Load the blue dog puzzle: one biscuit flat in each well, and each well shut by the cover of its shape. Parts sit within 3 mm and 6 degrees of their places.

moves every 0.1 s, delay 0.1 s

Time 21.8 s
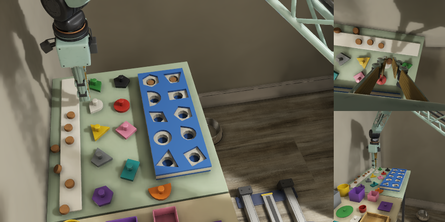C552 R431696424493600500480499598023e519541379

R556493503
R556495504
R555496504
R555497504499500498500
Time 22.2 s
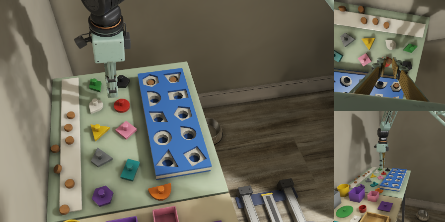C552 R454694426493600500480499598023e532527381

R556498503
R556499503
R555499504
R555501504
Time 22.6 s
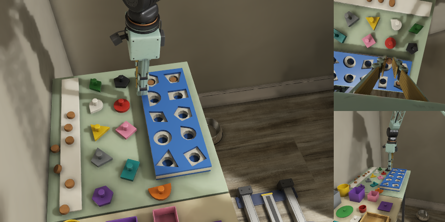C552 R478693428493600499480499598023e544518383

R553503504
R547505503
R538506502
R524508502
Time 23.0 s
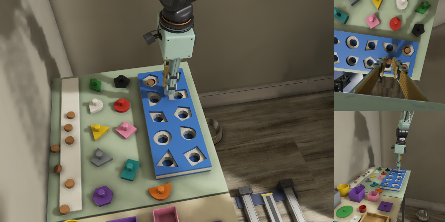C552 R498695430493600499480499598023e554513387

R511509501
hold
hold
hold
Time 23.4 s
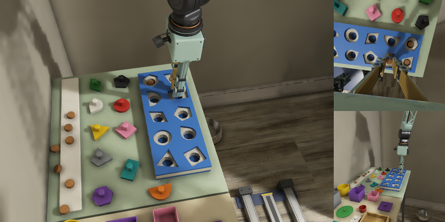C552 R501697430494600499480500598023e554513388

R500501501
hold
hold
hold
R500504499
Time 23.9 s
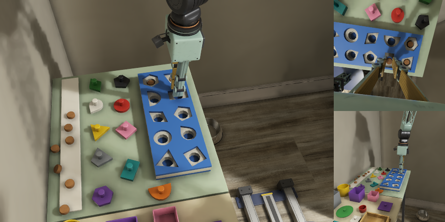C552 R501697430495600499480500598023e553514388

R500507499
R500507499
R500504500500500500511
hold
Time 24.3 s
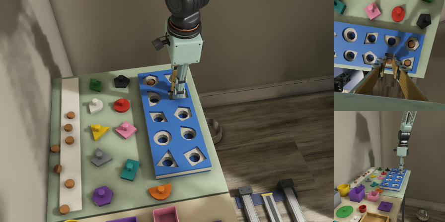C552 R501699430495600499480500598023e552515389

hold
hold
hold
hold
R496494499
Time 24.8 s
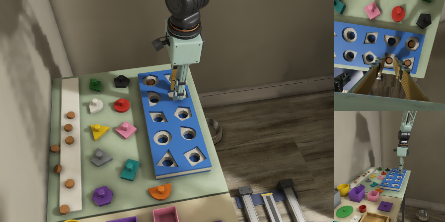C552 R501700430495600499480500598034e552515389

R490489498
R474487495
R459490492
R450494489
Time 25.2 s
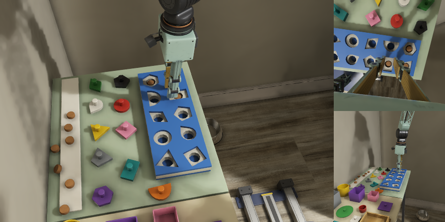C552 R491695428495600499480500598034e549515385

R448495489
R447497490500500500500
R446499489
R447501489
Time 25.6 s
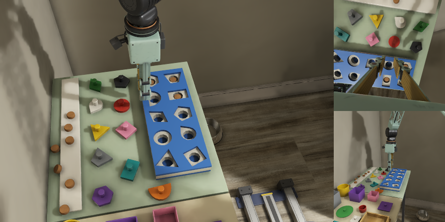C552 R469693423497600499480501598034e537522380

R447501489
R447502490
R447503490
R447504490501500502500
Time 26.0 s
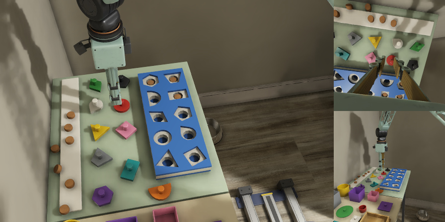C552 R447694418498600499480501598034e526531376

R446505489
R447506489
R449507491500500502500
R456509492
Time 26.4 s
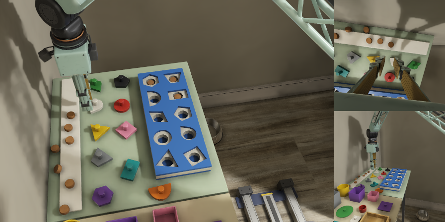C552 R424696413498600499480500598034e514544372

R465510493
R479510496
R490510498
R498507500
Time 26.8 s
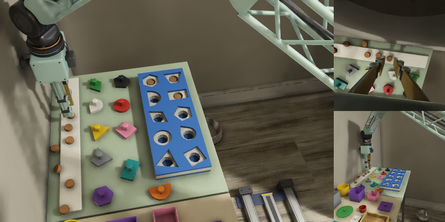C552 R414700411498600499480500598034e508553371

hold
hold
R500500501500500500500
R500500500
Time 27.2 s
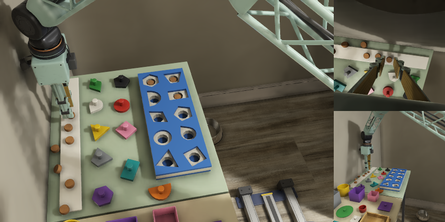C552 R414700411496600499480500598034e508552371

hold
hold
hold
R500505500
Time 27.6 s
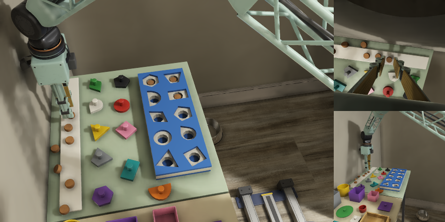C552 R414700411497600499480500598034e508552371

R500510500
R500511500
R500508500
hold
